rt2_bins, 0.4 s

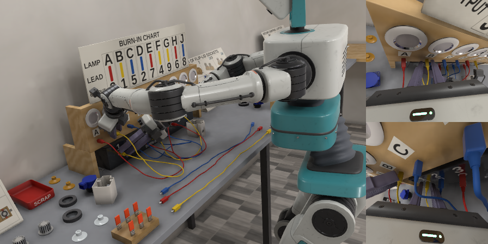R 684 164 839, 67 53 -53, -11 -63 -77, 26. L 688 190 931, 50 -50 -71, -14 -85 50, 26. Base. Camera -138 1121 1393, 47 -81 -35, -88 -46 -11

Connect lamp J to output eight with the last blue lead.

0 110 116 143 123 131 121 204 117 138 141 131 130 137 204 128 128 128
